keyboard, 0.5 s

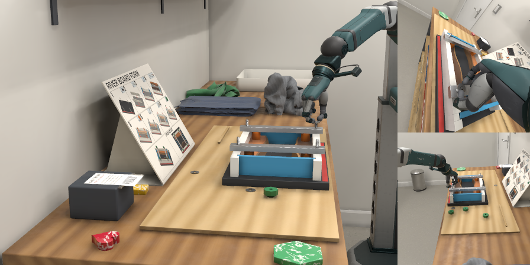R 330 354 1604, 2 100 -4, -75 -1 -66, 11, tips 17 26 107, 19 59 108, 6 45 64. Base. Camera 462, 0 23 97, 100 1 0

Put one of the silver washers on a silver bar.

> f12 x11
